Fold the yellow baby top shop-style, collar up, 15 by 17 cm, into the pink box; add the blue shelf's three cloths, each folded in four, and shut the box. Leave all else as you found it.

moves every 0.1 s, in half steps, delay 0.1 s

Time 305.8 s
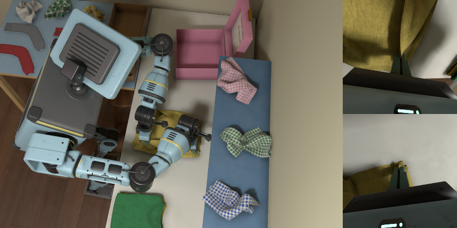C564 R521902392518595476487478403003e465839344 L464902404497598478487478403002e484824486

R499482494482502503500 L497478492482500503500
R499488496482500503500 L497482494482500503500
R499492496482498503500 L497488494482500503500
R499494496480500503500 L499492496480500503500
R499496496478500503500 L499496496478500503500
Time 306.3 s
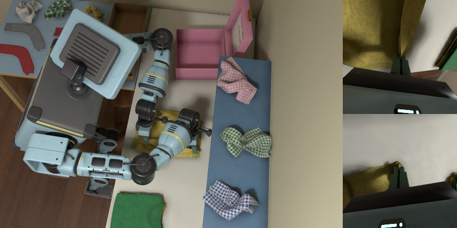C564 R521898390515590459488461409003e467836352 L464897402495592461488461409002e483826496

R500498498476500504500 L498498498476502504500
R500500500476500504500 L498500500476502504500
R500500502476500502500 L500498502476500504500
R499500504476500502500 L500498502474500504500e486522543
R499500504474500504500 L500498502474500504500
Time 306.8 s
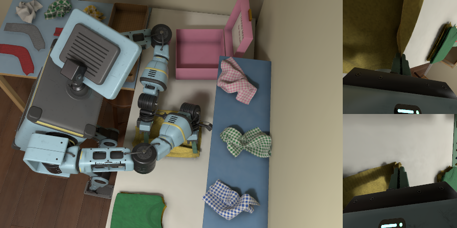C564 R521898390513581442489443418003e467836362 L464897402493583444489444418002e481832505

R501500504474500504500 L500498502476500504500
R500500502476500504500 L500498502476500504500
R500498500476500504500 L500498500474500504500
R500498500482500503500 L498498500482500503500
hold
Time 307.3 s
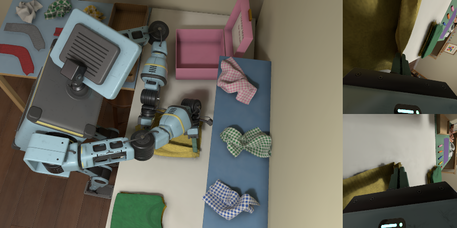C564 R521897391510566425491426434003e464840379 L464896403490567427491426433002e476840517

hold
hold
hold
hold
hold
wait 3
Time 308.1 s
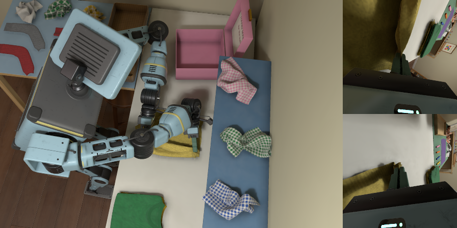C564 R521897391510565425491426434003e464840379 L464896403490567427491426433002e476840517

hold
Re497516494
Re496528488
Re495528493
Re493530495
Re491528497
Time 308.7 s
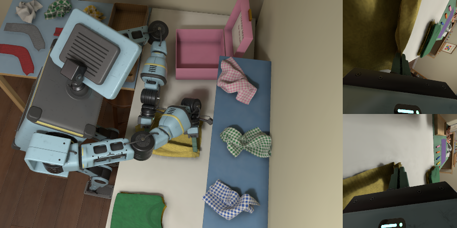C564 R521897391510566425491426434003e463846378 L464896403490567427491426433002e476840517

R500502498 L500502500
R499506496 L500508500
R500508498 L500512500
R500508498 L502514500
R500508500 L502514500
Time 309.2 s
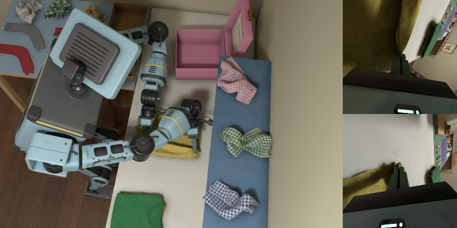C564 R521899390510565425491425434003e463848378 L464898403490567426491426434002e476841517

R500510498 L500514500
R500510500 L500512502
R500508502 L501510504
R501506506 L501510506
R501508508 L501510508
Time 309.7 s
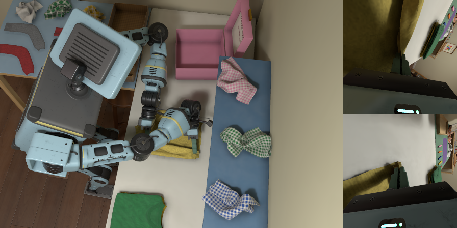C564 R521901391510565425491426434003e462849379 L464902403490567427491426433002e475843517

R501508508 L502510510
R501506508 L502508510
R501504506 L501506508
L501506506
L501504504
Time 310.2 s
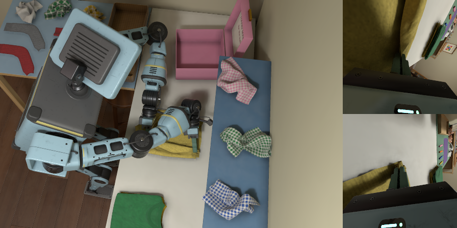C564 R521902392511565425491425434003e461850382 L464904405490567426491426433002e474844519

hold
hold
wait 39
R500500502510500498500
R501500504520500497500 L500500502
R503500504526500496500
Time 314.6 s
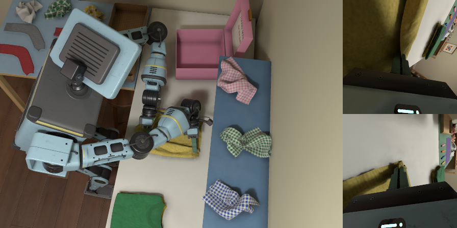C564 R521902393511570430490431429003e462849377 L464904406490567427491426433002e474844520

R501500506526500496500
R501500506524500496500 L498500502
R501500506522500497510 L500500502500500500510
R500500502516500498504 L500500500500500500505
R500500500506500499507 L500498498500500500503
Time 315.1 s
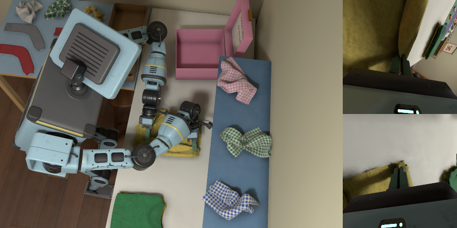C564 R522902394514583446489447416010e464850366 L464904406490567427491426433006e474844520

R500498498
R500498498500500502504 L500498498498500500505
R499498496 L499496496
R500498498 L500496498500500500500
R501498504506500499500 L500496502504500499500
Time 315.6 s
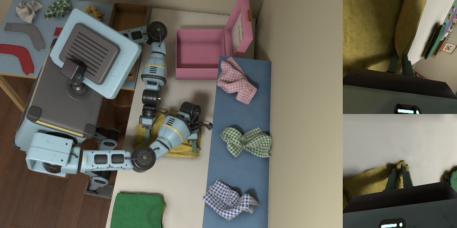C564 R521902394513583446489447416014e464850365 L464903406490567426491426434014e474844520

R502498512510500498500 L501498508508500499500
R503498518514500498500 L502498516510500498500
R504498524514500498500 L503498522510500498500
R504498526514500498500 L504496524510500498500e501474508
R502498526514500498500 L504496526510500498500
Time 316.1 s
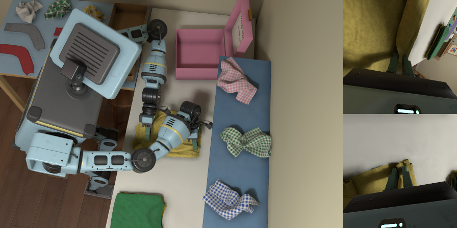C564 R522901399515589456488458410014e464850365 L465902410491573432490431428014e475839521

R503496520514500498500 L504496526510500498500
R502494514514500498500 L504494524510500498503
R501490508516500498500 L504490524514500498503
R498484502516500498500 L506484523520500499500
R497476494518500497500 L506478523524500498500
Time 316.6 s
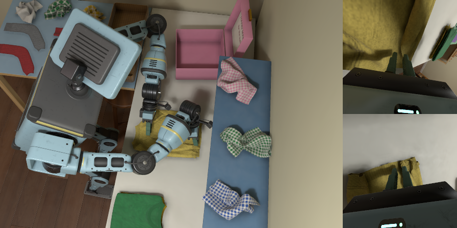C564 R523899402517593467487469406014e464851362 L466900416492579440489439421017e474835523

R497470490518500497500 L507472521524500496500
R496468488518500497500 L510466523524500496500e507444483
R494466489516500498500 L510464525524500496503e505442481
R492470485516500498500 L510468525524500496500e503452481
R491474483516500500500 L510472523524500496500
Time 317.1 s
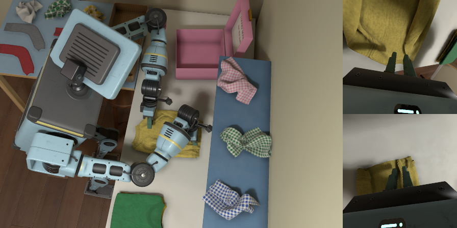C564 R521890399519597484487486402014e463851349 L468891423495592460488460409020e476819518

R491480479514500500500 L512476524520500497500
R488484474510500502500 L516478526518500497504
R485484466509500503500e491500453 L518480528516500498500
R482484460509500503500e490492445 L518480528516500498500
R479486453508500501500e485494442 L521480529516500498500
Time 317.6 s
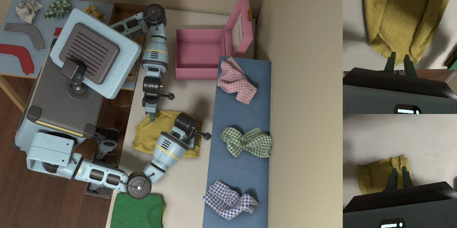C564 R517886391518598494487497401014e461851337 L472885430497597476487476404024e475812517

R478486451509500503500e481492440 L521482529516500498503
R478490451507500503500e479494443 L520484527516500498500
R481488452507500503500 L520484527516500498500
R479490457509500503500 L520486525516498498500
R482490460509500503500 L518488524516498498503
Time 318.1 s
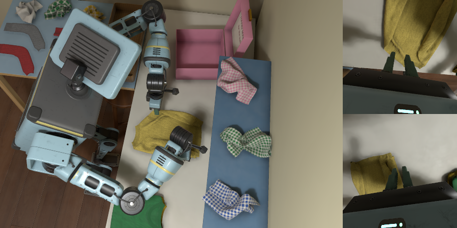C564 R512883380517599501487503401014e456850324 L477881437499599489486489402027e474807517

R485494468509500503500 L513490518516500498500
R490494475506500501500 L510492515514500498500
R494498487504500501500 L507496509508500499500
hold
hold
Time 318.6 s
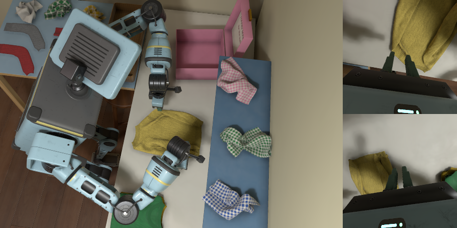C564 R509881373515599507487509401014e451852316 L480879441500600500487500401030e474804515

hold
R490500512500500502500 L514502498500500498503
R480500525501500504504e505492503 L530504497499500496504
R471500535501500504500e507490505 L542506498497500494500
R467500537501500504500e507488505 L550506496497500492500
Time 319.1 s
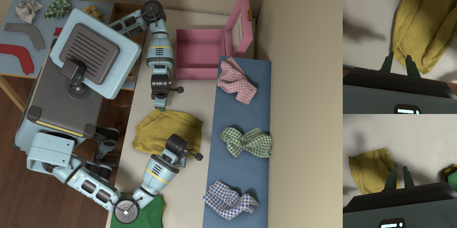C564 R506881377513599507487509401018e452851317 L484880440502600499487499401034e475805515

R460502543e507488505 L556506497497500492500
R460498545501500504504e511480508 L560506495497500494503
R457500549e513488516 L562508497497500494500
R457500551501498504500e514494522 L562508497497500492500
R458502553501498506500e516486522 L560508495497500492500
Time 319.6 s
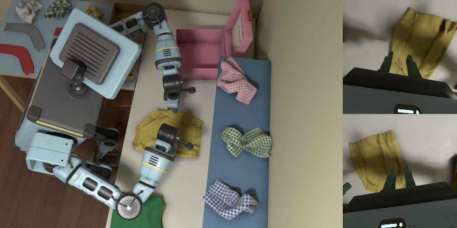C564 R494881390510599507487509401022e455848320 L502882439509600496487497401037e476808513

R460500553501500504504e518482524 L558510495497500492504
R463500552501500504500e517492530 L554508496497500492500
R467500552501500504500 L548508497497500494500
R473500551501500506500 L540510496497500494500
R479502548501500504503 L532512495497500492500
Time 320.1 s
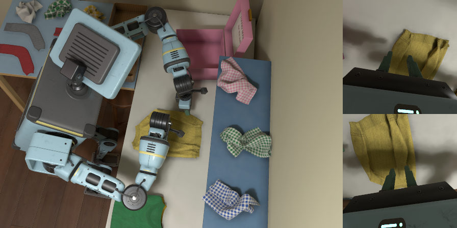C564 R485881404506600508486508401026e459846329 L515885439514599494486495401041e478811511

R485502547500500502500 L523510494497500494500
R487504547502500502500 L517510495e503500491
R491508550 L516514496498500498500
R494512552 L515516494
R494514554500498502500 L513518494498500498500
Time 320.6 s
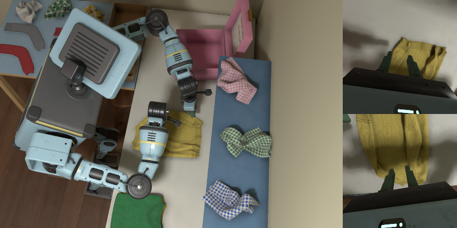C564 R482883417504600509486509401029e462847340 L521888437517598492486494401041e479813508

R494516554500498502503 L513516494
R494518554 L511516494
R494520554 L509518493498500498500
R496520553502500502500 L509516493
R498520551 L509516493
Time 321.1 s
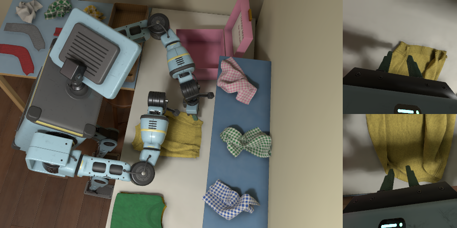C564 R480888432503600509487509401032e464850353 L523893435518598490486492401041e480816506

R497518547e502502540 L507514493
R496518543502500500503e502500538 L505512493498500498500
R498516539 L505510495
R499514535500500502503 L504508497
R498512529500500502500
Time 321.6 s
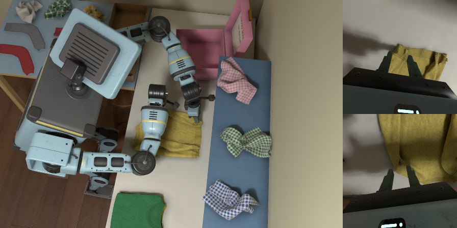C564 R480893443502600510487510401036e464851363 L525896434519598489486492401041e481818505

R497510523
R498506512 L500500500
hold
hold
R502506500 L500506500
R502514500498500500500 L500514500500500498503
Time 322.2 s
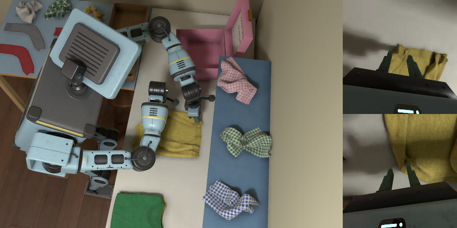C564 R479894446501599510487510401036e463851366 L525896434519598489486492401041e481819505

R502522498496500501500 L502522500
R502526500496500501500 L502524500
R504530499496500501500 L502524500
R504530499496500501500 L502524500e501508496
R502528498496500501500 L502526502e501508496
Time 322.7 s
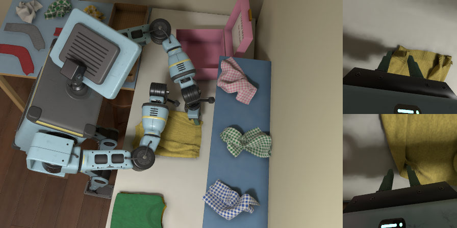C564 R480900446501600507487507401036e463853368 L525901434520597489486492401044e481821504

R502524498 L502522502e501508496
R502522498496500501500 L500518500
R502516500 L500514498
R500508500498500500500 L500508500
R500506500500500500497 L500504500498500502497
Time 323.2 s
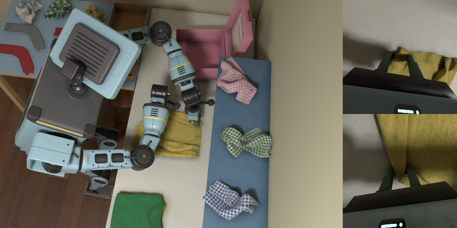C564 R480906446500600504487504401036e462855369 L526907434520597489486492401044e482824503

R502506498 L500504498
R499506496500500500494 L499504494500500500495
R499504494 L499504492
R499504494500500500495 L501502492500500500494
R499504494 L501502492
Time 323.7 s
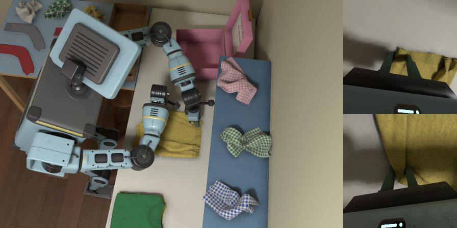C564 R480906445501600503487503401024e462855368 L525907433520597489486491401030e482824502

R499504494502500502495 L499504492500500500494
R499504492 L499502492
R499504492500500500496 L499502494500500500494
R501504494 L499504494
R501504494500500500495 L499504494500500500494
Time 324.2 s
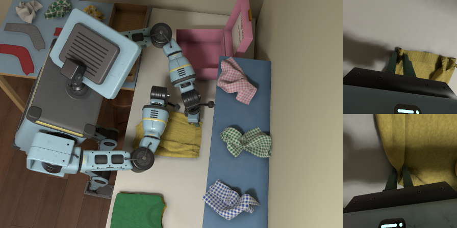C564 R480906443501600503487503401015e462856367 L525907431520597488486491401017e482824501

R499504494 L499504494
R499504494500502502497 L499504494502498502497
R499504494 L499504494
R499504494500500500503 L499504494500500500497
hold
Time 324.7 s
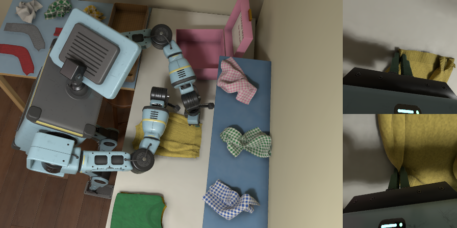C564 R480906442500600503486503401004e462856366 L525907429519598489487491401007e482824499

L500504498500500500504
hold
R500504498500500502495 L500504500500500500495
hold
hold
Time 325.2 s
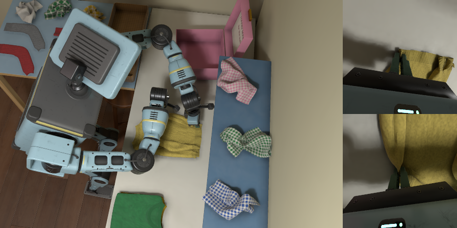C564 R480906442501600503487503401003e462856365 L525907429520597488487491401004e483824499

hold
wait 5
R500496498502500500500 L500498502504500499500
R499488496506500499500 L500494500508500499500
R501480492508502499500 L500488498508500499500
R499476492506500499500e505488479 L499482496508500499500
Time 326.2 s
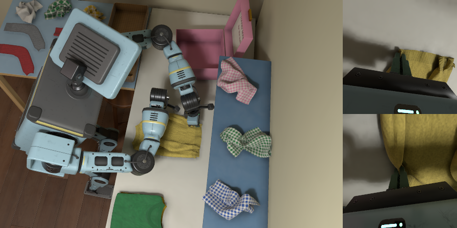C564 R480904441501600507486507401003e462856362 L525906429520598492486495401004e483823498

R499474492506500499500 L499480494508500499500
R499474492508500499500 L501482494510500498500
R498476488512500498500 L501484494514500500500
R498478484518500499500 L499486492520500499500
R497480480522500499500 L498486488522498497500e501480451
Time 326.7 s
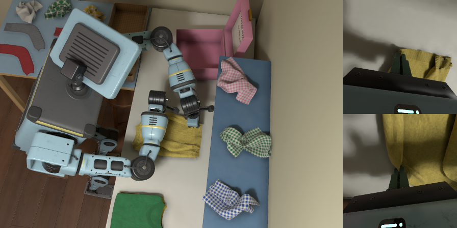C564 R479897438502599516487516402003e462855355 L525901427521598503486506401004e483820491

R497480478522500497500 L500486486521498495500e500480445
R494482477522500497500 L500488486522500497500
R496486474522500497500 L498492484522500497500
R496492474524500498500 L498494484524500496500
R496492474524500496500 L500494484524500496500
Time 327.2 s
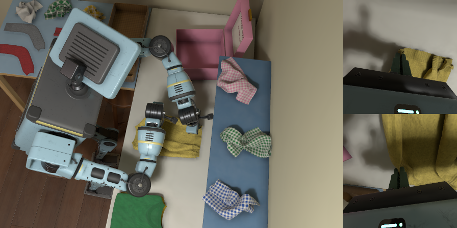C564 R478893432505594534488535407003e459858342 L524898423524595521487524404004e483817479

R496492472524500496500 L497496482522500497500
R496494472522500497500 L497496482522500497500
R496496472522500499500 L499496482522500497500
R496496472524500496500 L500496484522500497500
R495500470520500497500 L498500484518500497500
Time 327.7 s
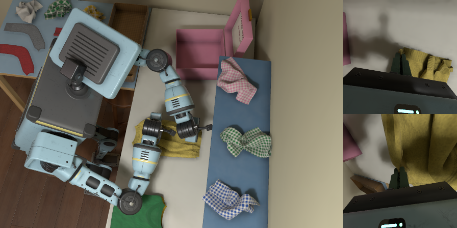C564 R477891424508583555489556418003e448866324 L524897418526587541488545412004e480819461

R493502471516500498500 L497502482514500496500
R494508473514500500500 L499504482514500496500
R496512472514500498500 L499508482514500498500
R496512476514500498500 L498510484512500498500
R497512482514500498500e469508468 L498508488512500498500e488528472
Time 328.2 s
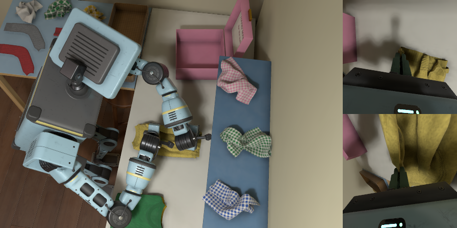C564 R476893417509575565490566425003e440869315 L523898414528581551489555417004e477823451

R498514486 L499510492
R497516490504500499500 L501510494
R497516492 L501510494
R499518492 L499512496
R499520492 L499512496e500522500
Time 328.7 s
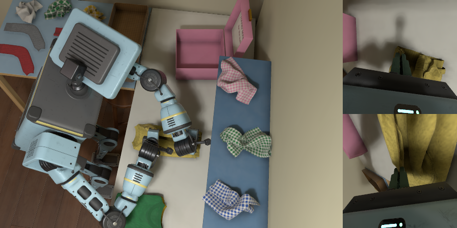C564 R475897414510572569491570429003e434871309 L523901412528579554489559420004e475829446

R499518494 L499512496
R499514496 L500510498
R500510498 L502506498
hold
hold
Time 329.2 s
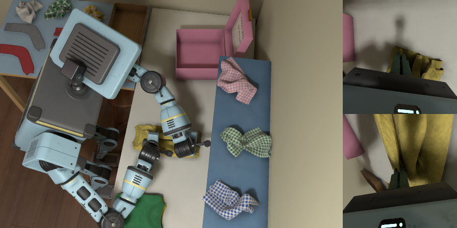C564 R475901413510572569491570429003e432873308 L523904411528579554489559420004e474833445

hold
hold
Re509480493
Re520458485
Re524448484
Re524446486
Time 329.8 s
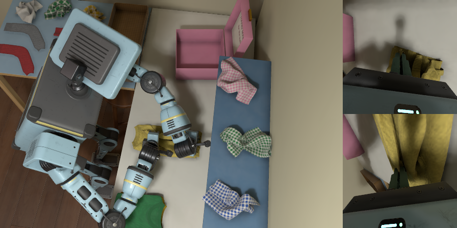C564 R475901413510572569491570429003e436866306 L523904411528579554489559420004e474833445

Re525444490
R500500500e523446492
Re521448495
Re522448499
Re522446501
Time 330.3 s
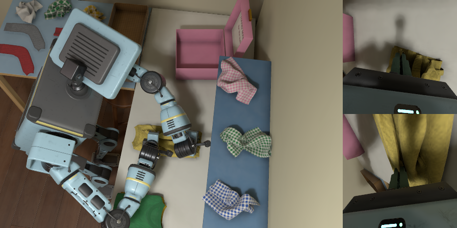C564 R475901413510572569490570429003e442851304 L523904411528579554489559420004e474833445

Re521448503
hold
hold
hold
hold
R500500502500500500510 L500500502500500500510
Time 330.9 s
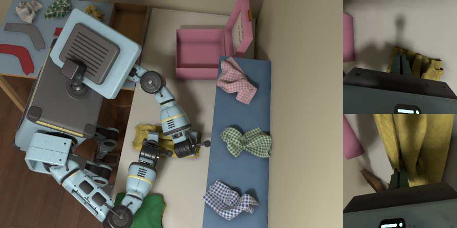C564 R475901413510572569490570429003e444845304 L523904411528579554489559420004e474832445

R500498502500500500507 L500498502500500500506
R501498504 L500498502
R499498504500500500504 L501498504500500500505
R499498504 L501498504
R498496502 L500496502
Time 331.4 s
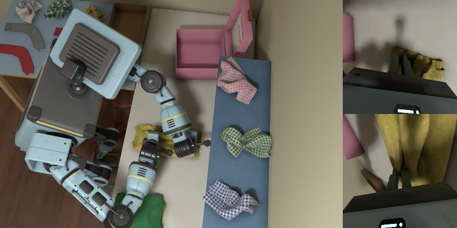C564 R475901413510572569490570429014e445845305 L523903412528579554489559420010e475832446

R499496496496500501500 L497498494494500501500
R498498490492500501500 L498498488488500502500
R496498484490500502500 L497498480486500502500
R495498479490500502500 L496496476486500502500
R494496475490500502500 L496496474486500502500
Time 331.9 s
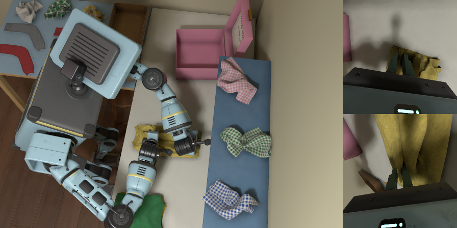C564 R474900412509575566490566426014e445843304 L523903410528583549489553416014e476831448

R494496475490500502500e497478490 L498496474486500502500
R494494477490500502500 L497496478486500502500
R495494479490500502500 L498492484486500502500
R493490481486500502500 L499488492484502502500
R493486483482500503500 L498484498482500503500
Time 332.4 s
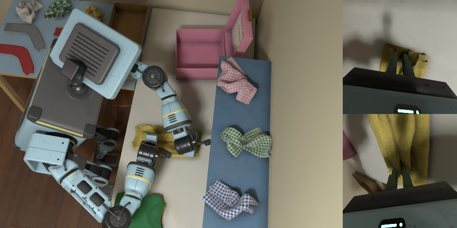C564 R472898405508581558489558419014e444837302 L522901403526590536488540409014e477829451

R496480484480498503500 L497478505482500503500
R496474486478500503500 L495472505482500503500
R494472487478500503500 L493468507482500503500
R492470485478500503500 L492468511480500503500e514474554
R493472483480500503500 L492470513480500503500e512476555
